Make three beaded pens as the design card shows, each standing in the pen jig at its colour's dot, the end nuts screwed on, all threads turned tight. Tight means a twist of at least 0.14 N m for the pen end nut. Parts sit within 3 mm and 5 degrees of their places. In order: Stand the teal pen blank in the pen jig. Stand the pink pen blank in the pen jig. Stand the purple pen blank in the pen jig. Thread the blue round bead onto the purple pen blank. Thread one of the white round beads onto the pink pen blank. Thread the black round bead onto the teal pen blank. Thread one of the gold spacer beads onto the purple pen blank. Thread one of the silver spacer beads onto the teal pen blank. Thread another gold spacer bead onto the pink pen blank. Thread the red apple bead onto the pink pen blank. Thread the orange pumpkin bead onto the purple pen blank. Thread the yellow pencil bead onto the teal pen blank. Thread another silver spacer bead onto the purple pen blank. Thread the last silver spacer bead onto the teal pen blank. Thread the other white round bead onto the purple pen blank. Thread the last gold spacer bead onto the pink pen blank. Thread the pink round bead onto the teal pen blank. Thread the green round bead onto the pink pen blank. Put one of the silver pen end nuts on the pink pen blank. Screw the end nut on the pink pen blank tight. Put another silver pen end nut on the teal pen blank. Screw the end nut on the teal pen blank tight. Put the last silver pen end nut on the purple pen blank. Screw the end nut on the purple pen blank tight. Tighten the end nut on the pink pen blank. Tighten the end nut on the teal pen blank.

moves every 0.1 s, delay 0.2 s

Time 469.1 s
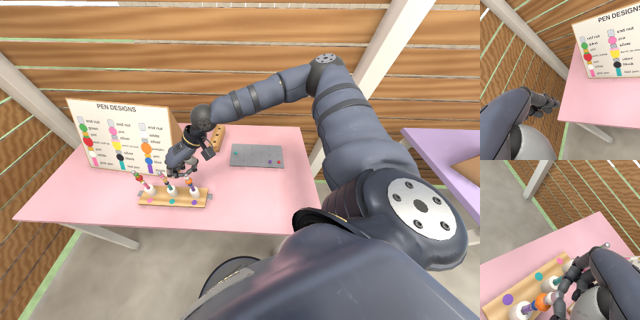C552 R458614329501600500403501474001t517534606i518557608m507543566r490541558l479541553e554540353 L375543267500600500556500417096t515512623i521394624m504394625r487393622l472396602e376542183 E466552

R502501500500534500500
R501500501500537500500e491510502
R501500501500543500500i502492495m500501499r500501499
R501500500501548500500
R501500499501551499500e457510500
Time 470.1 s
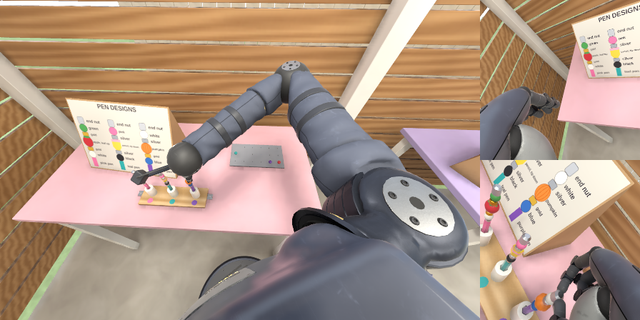C552 R459614328499600499471500596002t517534606i519557608m507545563r490543556l478542551e528549351 L375544267500600500556500417096t515512623i521394624m504394625r487393622l472396602e376542183 E466552

R501500499501514498500
hold
hold
hold
Rt502505498i500495497
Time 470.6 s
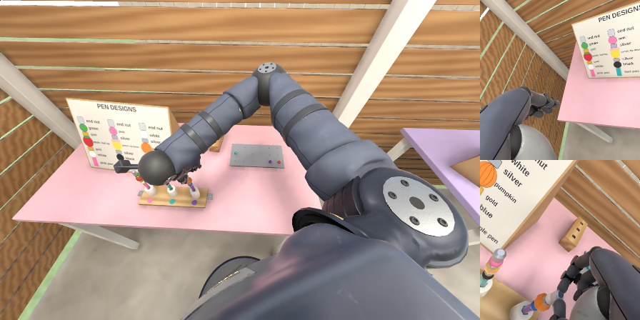C552 R459614328500600500503500600002t517534606i519557608m507545563r490543556l478542551e521547349 L375544267500600500556500417096t515512623i521394624m504394625r487393622l472396602e376542183 E466552

R499500500500498500500t500501499i500499499
R499500500500489500500t500499500i500501500
R500500500499478500500t500497500i501502500
R501500501499466500500t500496501i500503500e529489507
R500500501500456500500t500496502i500503500
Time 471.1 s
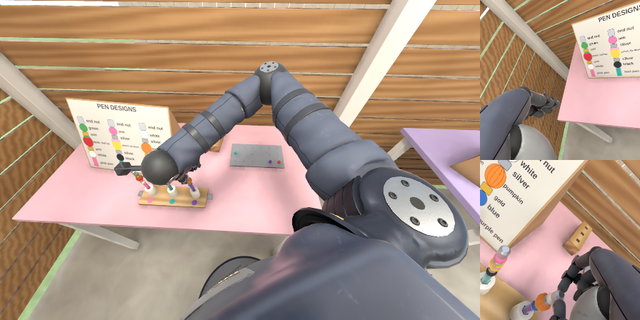C552 R459614328500600500487500599004t517533606i519559608m507545563r490543556l478542551e525546350 L375544267500600500556500417096t515512623i521394624m504394625r487393622l472396602e376542183 E466552

R500500501500451500500t500498500i500504500m500500501e546489507
R500500501499450501500t500500499i499503500m500499505r500498503l500499501
R499499501499449501500m500498507r500498507l501498505e547491502
R499499500500450501500t501501500m500498508r500499505l500498504
R499499500500457501500m500500506r500500503l501499506e521481497
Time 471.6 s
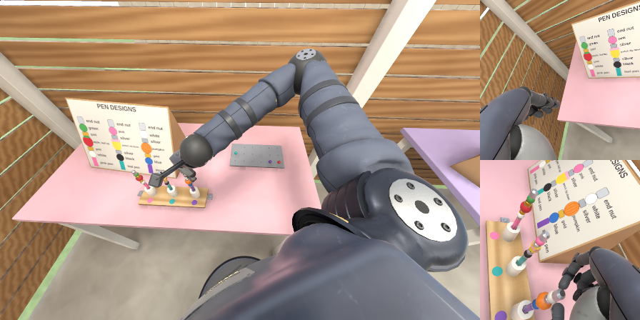C552 R459615328501600500415501553009t517530606i518564608m507544567r490541559l478541552e547541353 L375544267500600500556500417096t515512623i521394624m504394625r487393622l472396602e376542183 E466552

R498500500499465501500m500500504r500500502
R498499501499469500500m500501503l501500504
R498500501499471500500r500500502l500500502
R498499501500473501500r500500502
R499500500500475501500r500500502e504519504
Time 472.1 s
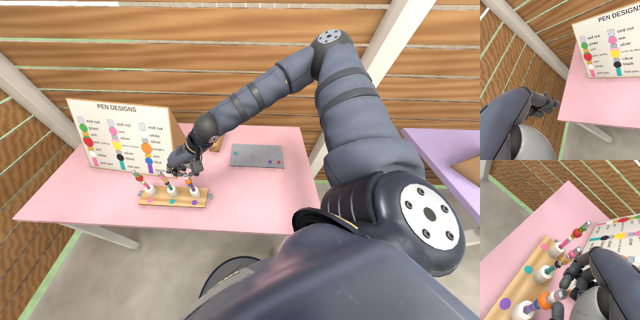C552 R458614328501600500400501495008t518531607i518564608m507544574r490541563l479539558e552533352 L375544267500600500556500417096t515512623i521394624m504394625r487393622l472396602e376542183 E466552

R499500500500474500500e506536506
R500500500500469500500r500499501e504550506
R499500499499462500500 Le500500500
R500501499499458500500
R498500498500453500500
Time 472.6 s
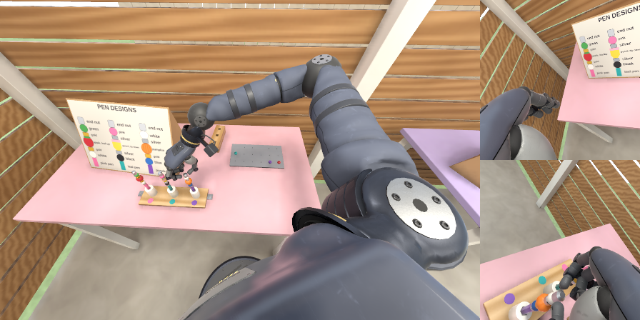C552 R457615328501600500421500439008t518531607i518564608m507544574r490540566l478539559e551549353 L375544267500600500556500417096t515512623i521394624m504394625r487393622l472396602e376542182 E466552

R497499498500450501500
R499500498500450500500e454509495
R500500498500454500500
R500500499501463500500e464499493
R500500499501475500500
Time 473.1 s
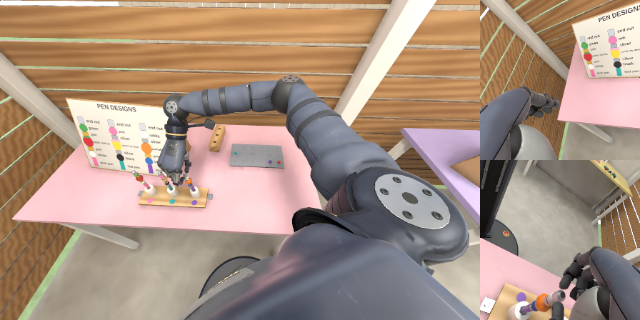C552 R457614327500600499495499400008t518531607i518564608m507544574r490540566l478539559e532556352 L375544267500600500556500417096t515512623i521394624m504394625r487393622l472396602e376542183 E466552

R500499500501488500500
R500500500501496499500
hold
hold
Rt500505500i500495500
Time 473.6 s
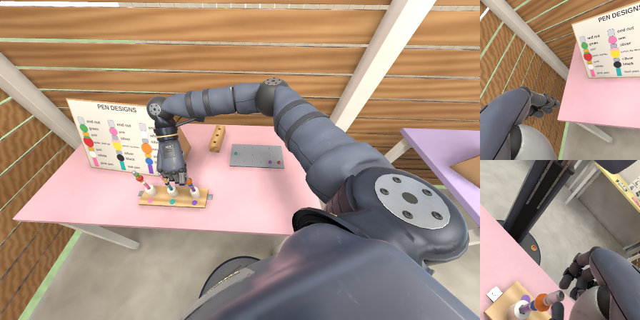C552 R457615327500600500519500402008t518531607i518564608m507544574r490540566l478539559e525556350 L375544267500600500556500417096t515512623i521394624m504394625r487393622l472396602e376542182 E466552

R500500500500501500500
R500500500500503500500i500495500
R500500500500506500500t500501500i501495500
R501500501500513500500t500500498i501497498m500500499
R501501501500522500500t500503497i501495497m500500497r500501498l501500498e520499505
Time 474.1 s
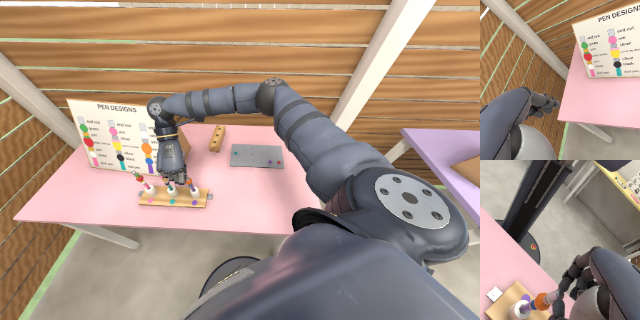C552 R457615327501600500515500401002t518534607i518559609m507544574r490540566l478539559e526556350 L375544267500600500556500417096t515512623i521394624m504394625r487393622l472396602e376542182 E466552

R501501502500534501500t501507495i501494495r500500497
R501500502500544501500i501494497m500500497l501500497e542494507
R502499502500549500500t501508497i501493497m500500497r500500497
R502499502500549500500i501492497m500500497r500500497l500500498
R501499501500545501500t502508497m500500497l500500498e534485501
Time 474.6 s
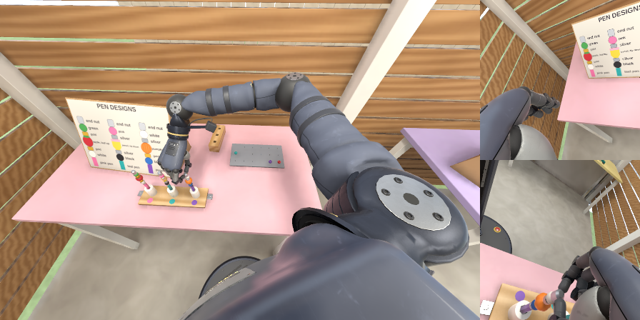C552 R457614328501600500451501413001t517535605i519558607m507544570r490540563l479540556e543553353 L375543267500600500556500417096t515512623i521394624m504394625r487393622l472396602e376542183 E466552

R501500500500541501500t502509496i502491496m500500497r500500497l500500498e523474499
R501500500500537501500m500500497l500501498
R502500500500533500500
R501500500500530500500t502510496m500500497r500501498l500501498e501474497
R501501500500529500500
